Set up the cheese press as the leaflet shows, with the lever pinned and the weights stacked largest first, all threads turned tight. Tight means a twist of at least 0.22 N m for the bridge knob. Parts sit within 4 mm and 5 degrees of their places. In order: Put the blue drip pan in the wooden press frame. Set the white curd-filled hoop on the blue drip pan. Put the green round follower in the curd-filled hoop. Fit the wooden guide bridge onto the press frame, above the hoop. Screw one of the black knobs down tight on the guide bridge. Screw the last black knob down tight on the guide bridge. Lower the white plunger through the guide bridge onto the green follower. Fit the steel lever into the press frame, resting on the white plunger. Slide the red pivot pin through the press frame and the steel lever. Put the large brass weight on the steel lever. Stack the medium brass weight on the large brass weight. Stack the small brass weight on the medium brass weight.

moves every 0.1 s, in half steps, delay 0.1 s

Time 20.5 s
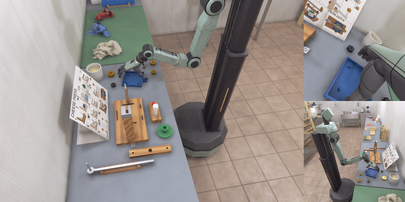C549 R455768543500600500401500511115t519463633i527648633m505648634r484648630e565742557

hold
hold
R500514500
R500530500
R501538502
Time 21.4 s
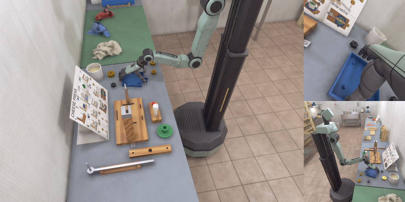C549 R456777543500600500401500511115t520463632i527648633m505648633r484649629e568742558

R500504500
hold
R500500500
Rt500501502i500499501m500499501r500498502
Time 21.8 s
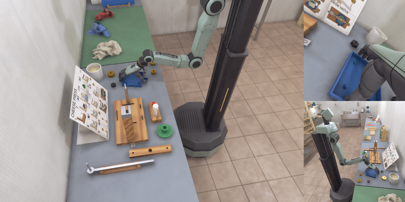C549 R456778543500600500401500511115t520463633i527648633m505648634r484649629e568742558

Rt500505504i500496504m500496504r500495504
Ri500496504m500496504r500495504
Rt500504502i500495504m500495504r500495504
Ri500494504m500495504r500495504
Ri500495504m500495504r500495504
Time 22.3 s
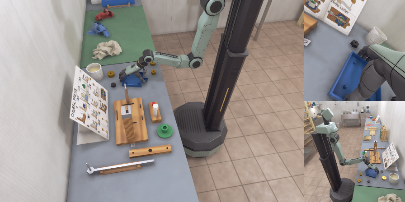C549 R455778543500600500401500511115t520468636i527642638m505642639r484642635e568742558

Rt500499500i500501500m500495504r500495504
Rt500496498i500501499m500495504r500495504
Rt500499500i500496502m500499500r500499500
Rt500506503i500492504m500498499r500497501
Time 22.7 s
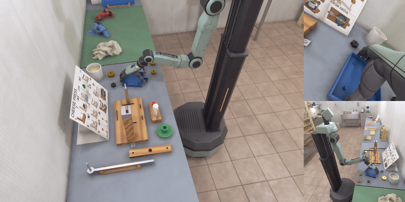C549 R455778543500600500401500511115t520466635i527642639m505638643r484638639e568742558

Rt500514507i500489505m500496500r500497501
Rt500514507i500490504m500495501
R500498500t499514506i500489505m500493503r500497501
R500486500i499488505m500492503r500496501
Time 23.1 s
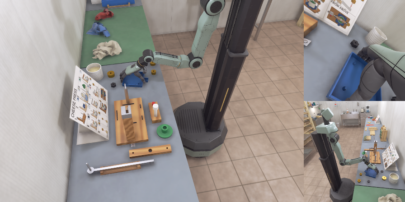C549 R456778543500600500401500511115t521471639i527638641m505637642r484637639e568742558

R500474500
R498464501i500486505
R500464500t496510503
R500476500
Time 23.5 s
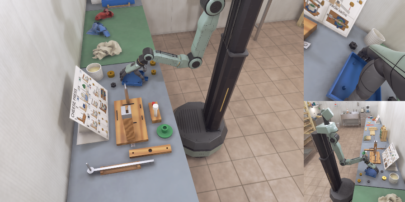C549 R456771543500600500401500511115t522473640i527638641m505637643r484637639e566742558

hold
hold
hold
R491482492t495508503r501495502
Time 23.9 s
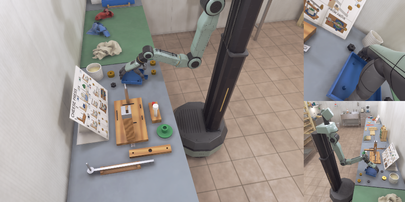C549 R456770543500600500401500511115t521473640i527638641m505638643r484637639e566742558

R481462482501498502500
R469440468503494503500
R464424455503492507500
R463416445503486510500
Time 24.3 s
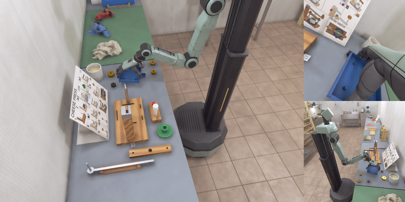C549 R448756535496600501400496506115t519472640i527638641m505638643r484637639e557740555

R467416440505480509500
R470420434501478502500
R472424427499476496500t497507502m501491502r500494502
R477428424498478491500
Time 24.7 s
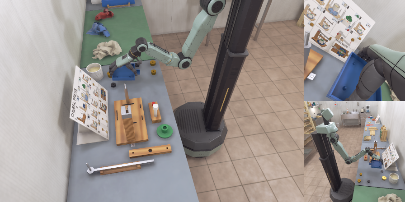C549 R442739520495600502401496488115t520472640i528638641m505637643r484637639e543735548

R483432419497484490500
R491438412497492493500
R497444407
R505450404
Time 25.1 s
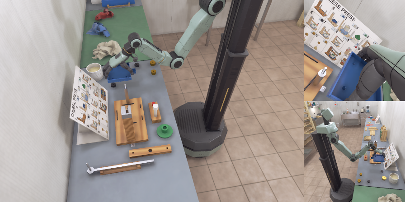C549 R440726500500600500401500483115t520472640i528638641m505637643r484637639e530726538

R510456402498500501500
R518464401
R525474400
R532484400
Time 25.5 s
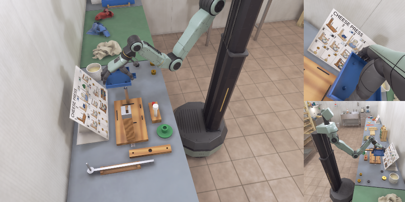C549 R444720480500600500401500483115t520472640i528638641m505637643r484637639e527720525

R536498401
R541522410
R541544423t496506502i500485506m500490503r501493503
R533574448
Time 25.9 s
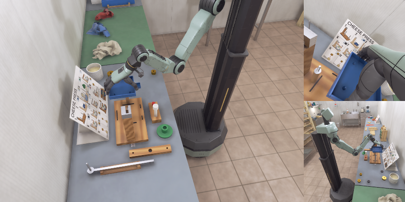C549 R454726459499600500401499483115t520472640i528638642m505637643r484637639e533719516

R520594471
R511604488
R506606498r500492503
R504608502
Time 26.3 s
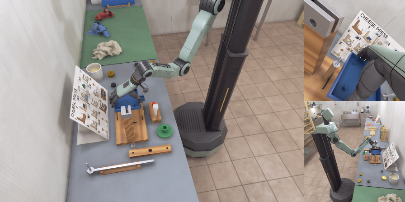C549 R456746456500600500401500483115t520472639i528638642m505637644r484637640e541726520

R503602503
R500580503
R500554503
R500528503
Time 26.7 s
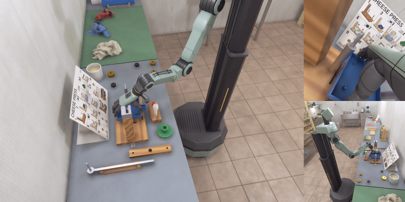C549 R456764456500600499401500483115t521472640i528638642m505637644r484636640e545729524

hold
hold
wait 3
R498500501
R498506501503500500500t495507502i500485505m501491502r501491503
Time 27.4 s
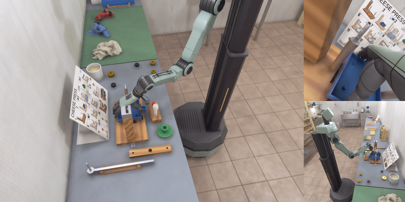C549 R456766457499600499401499483115t521472640i528638642m505637644r484636640e545729525

R498510501
R500510500
R500510500
R500510500
